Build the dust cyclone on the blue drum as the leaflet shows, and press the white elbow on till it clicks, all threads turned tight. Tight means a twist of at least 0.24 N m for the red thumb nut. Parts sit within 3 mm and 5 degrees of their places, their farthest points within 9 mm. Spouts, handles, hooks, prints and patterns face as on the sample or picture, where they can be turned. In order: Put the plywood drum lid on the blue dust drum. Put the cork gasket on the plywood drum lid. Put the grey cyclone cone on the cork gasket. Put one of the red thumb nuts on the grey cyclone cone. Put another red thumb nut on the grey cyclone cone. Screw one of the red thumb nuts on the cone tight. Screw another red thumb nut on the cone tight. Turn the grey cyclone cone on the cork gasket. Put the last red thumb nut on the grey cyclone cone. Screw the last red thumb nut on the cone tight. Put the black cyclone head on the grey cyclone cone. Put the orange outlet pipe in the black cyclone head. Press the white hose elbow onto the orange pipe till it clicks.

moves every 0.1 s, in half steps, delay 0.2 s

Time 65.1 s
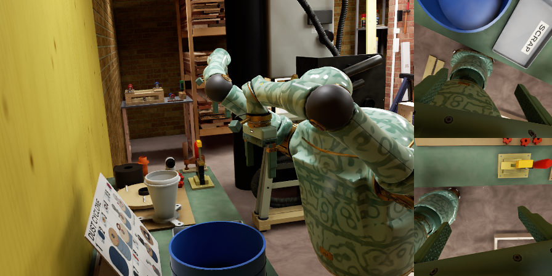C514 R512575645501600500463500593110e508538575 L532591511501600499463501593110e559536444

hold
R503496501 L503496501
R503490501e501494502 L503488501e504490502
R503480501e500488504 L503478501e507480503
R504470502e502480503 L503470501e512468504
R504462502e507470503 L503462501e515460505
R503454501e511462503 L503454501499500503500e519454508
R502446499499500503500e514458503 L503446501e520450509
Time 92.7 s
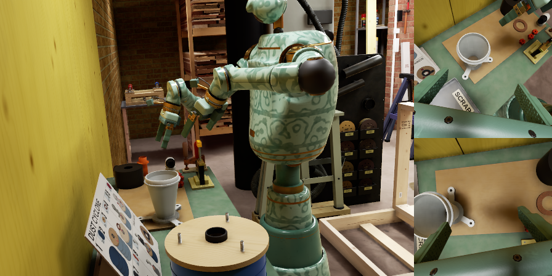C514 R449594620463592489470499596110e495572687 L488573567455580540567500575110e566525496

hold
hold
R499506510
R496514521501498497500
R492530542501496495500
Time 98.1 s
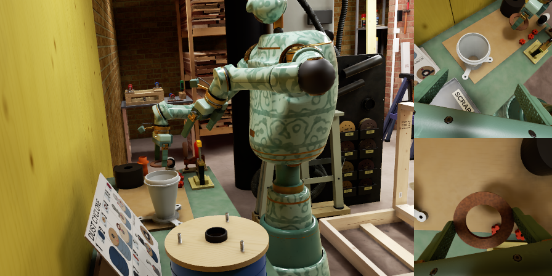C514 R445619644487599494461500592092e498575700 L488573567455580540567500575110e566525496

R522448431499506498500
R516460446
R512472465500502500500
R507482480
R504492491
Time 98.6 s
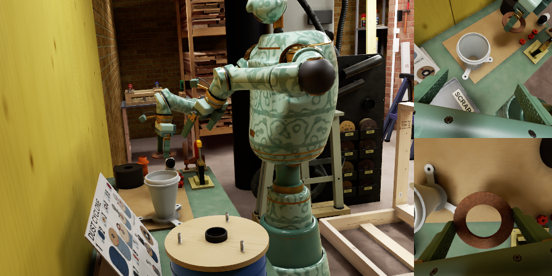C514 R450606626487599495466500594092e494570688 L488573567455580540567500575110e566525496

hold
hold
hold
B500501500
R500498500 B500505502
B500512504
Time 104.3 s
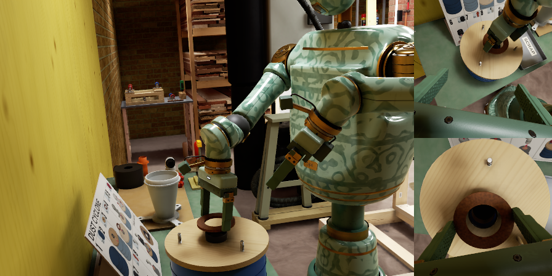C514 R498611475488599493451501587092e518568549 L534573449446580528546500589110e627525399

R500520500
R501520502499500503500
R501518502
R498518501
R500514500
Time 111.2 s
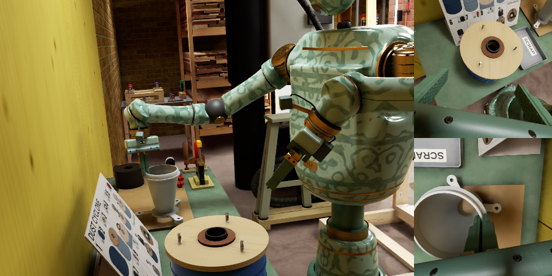C514 R440606578505599486407499463001e505562609 L534573449446580528546500589110e627525399

R500384500
R502384496499498498500
R505388481e475424513
R508396463e476420507
R514416438e477434488
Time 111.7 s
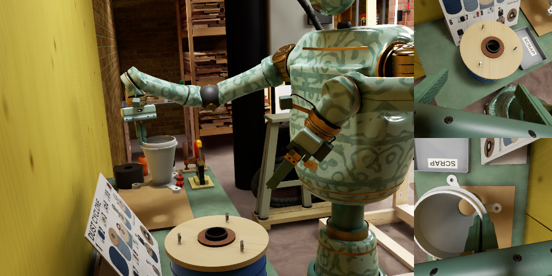C514 R440577576505599486408500461001e499547613 L534573449446580528546500589110e627525399

R517436415e478448471
R521458399e479462457
R522476393500498500500
R528488392
R533494392
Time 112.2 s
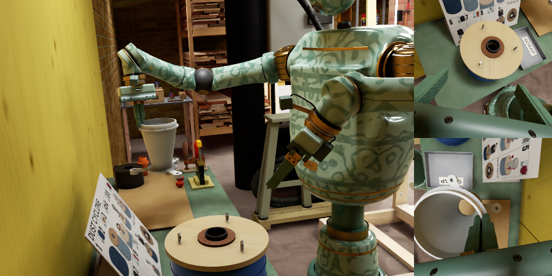C514 R445563554505599486408500461001e494535605 L534573449446580528546500589110e627525399

R538498393499498498500
R543498397
R551498402
R559498404
R563496406500498500500e502502441
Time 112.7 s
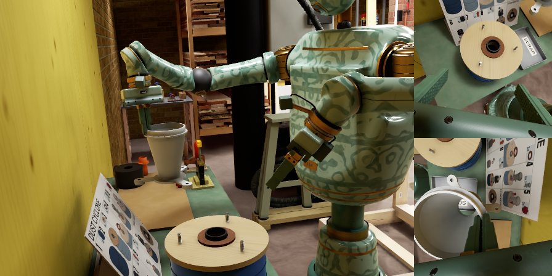C514 R455563526506599486408500460001e492534589 L534573449447580528546500589110e627525399

R568496410e504504441
R572498415
R576498417
R579498418499498498500
R577500419
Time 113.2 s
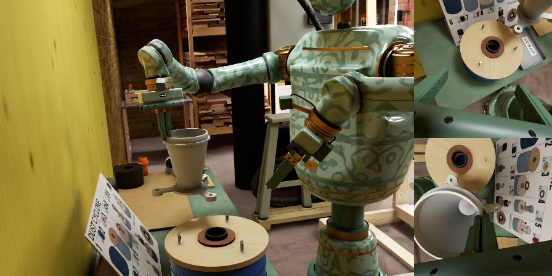C514 R473563502505599486409499460001e493533574 L534573449447580528546500589110e627525399

R573504419
R568508422e523506430
R553514433
R535518446
R518518464
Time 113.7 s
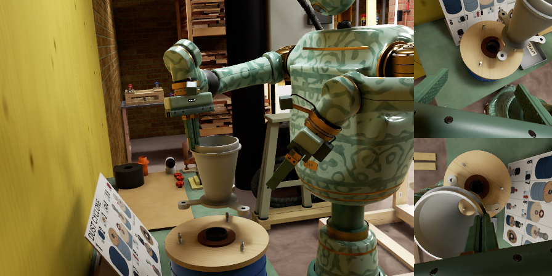C514 R491565481506599485409499459001e498534557 L534573449446580528546500589110e627525399

R507514480
R502508492500498500500
hold
hold
hold
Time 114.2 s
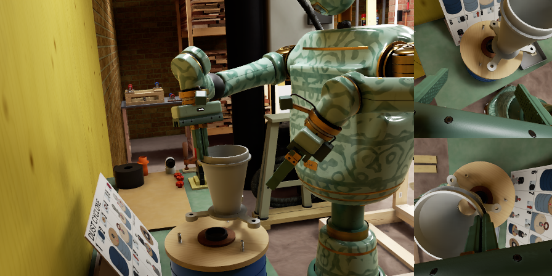C514 R493568476506599485409499458001e500535552 L534573449446580528546500589110e627525399

R491500493501500497500
R479502485
R470504474500498500500
R466510471500498500500
R473514479
R484518489
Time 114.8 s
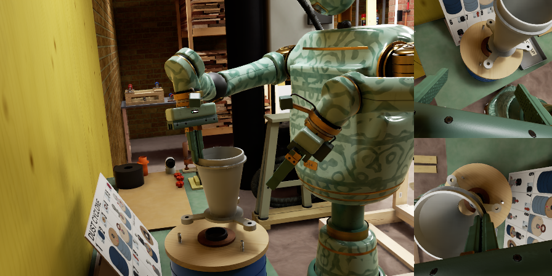C514 R488569472507599486410500457001e504534546 L534573449446580528546500589110e627525399

R492518495
R499518498
R501516502
R501512502
hold
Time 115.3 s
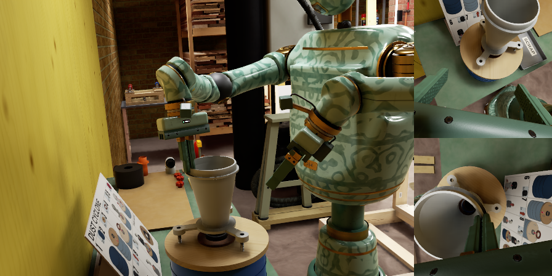C514 R485574469507599486410500457001e505535543 L534573449446580528546500589110e627525399

R498512501
hold
hold
R498506501
R498498501
R498488501
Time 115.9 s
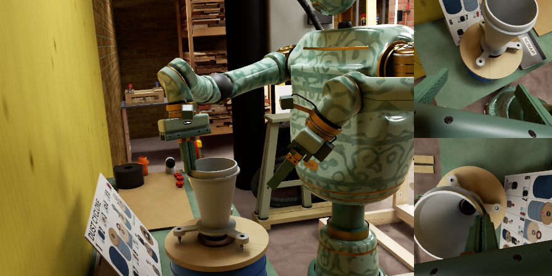C514 R486574469507599486410500457001e505535543 L534573449446580528546500589110e627525399

R498480501
R501480502
R503486501
hold
hold
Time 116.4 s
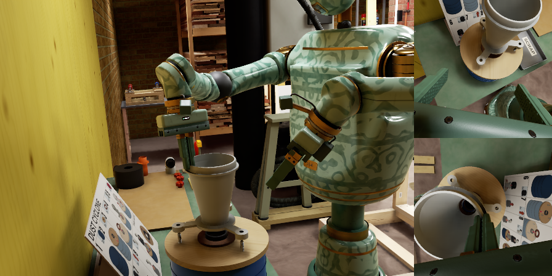C514 R485571469507599486410500457001e505533543 L534573449446580528546500589110e627525399

R501498502
hold
hold
R502502503
R503508505
R502514503
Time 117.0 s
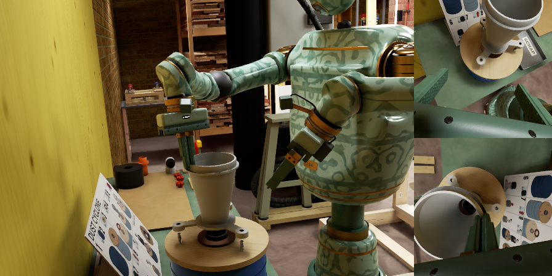C514 R485571469507599486410500457001e505534543 L534573449446580528546500589110e627525399

R501516502
R501514502
R501512502
hold
hold
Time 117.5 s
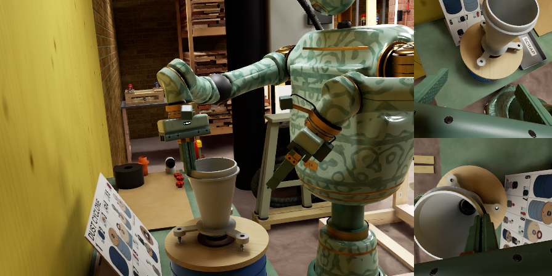C514 R485575469507599486410500457001e505536544 L534573449446580528546500589110e627525399

hold
R502506499
R502514499
R502518499500498500500
R500518500
R500514500
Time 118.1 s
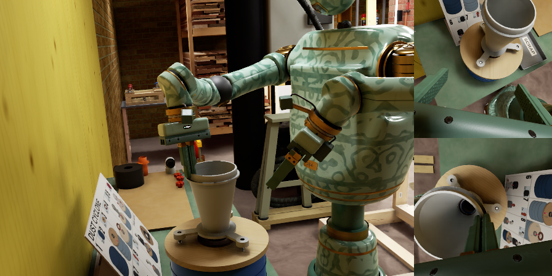C514 R485578469507599486410500457001e506538544 L534573449446580528546500589110e627525399

R502508499501498497500
R502502499
hold
hold
hold
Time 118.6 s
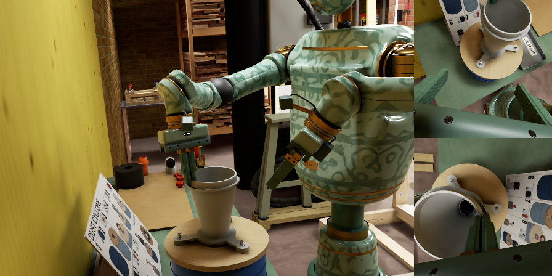C514 R485580469507599487410501456001e506538543 L534573449446580528546500589110e627525399

hold
hold
R503498501498500501523
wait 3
R498498501
R500488500
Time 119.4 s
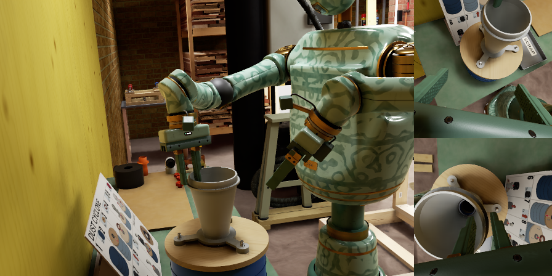C514 R485580469507599486410500456024e506539544 L534573449446580528546500589110e627525399

R501476502
R502464503499498498500
R500456507499496498500
R497454523497494499500
R496460540496492498527
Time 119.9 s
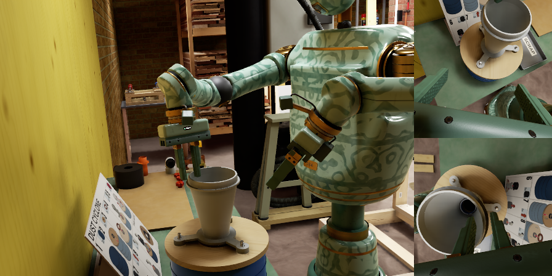C514 R485575469508599486411500455024e505535544 L534573449446580528546500589110e627525399

R494478560495490496500
R490500573495488496500
R488528582495486496500
R489552583492486495500
R493570581491484493500e497574584
